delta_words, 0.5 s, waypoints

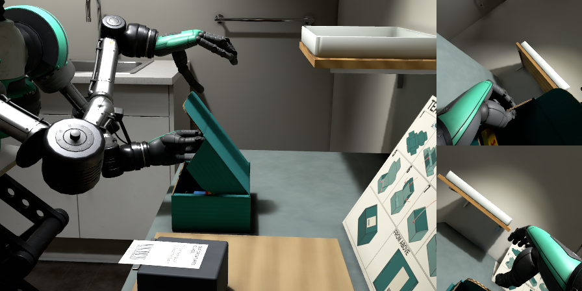R -5 158 1160, 66 75 4, 75 -66 5, 75, tips 15 2 124, 21 92 125, 4 92 125, -13 93 121, -28 93 108. L -23 316 1215, 90 -14 -40, -40 2 -91, 0, tips 15 -40 124, 22 -54 125, 5 -55 125, -12 -55 121, -28 -52 109. Base. Camera 1245, 0 26 97, 100 -1 0

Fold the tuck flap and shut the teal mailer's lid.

R left 24 down 40 away 5 cw 1 tipright 1t500500500i500500500m500500500r500500500l500501500 L right 0 tipaway 0 open 1t501485495i499507497m500506498r500504498l500500500 B500500500
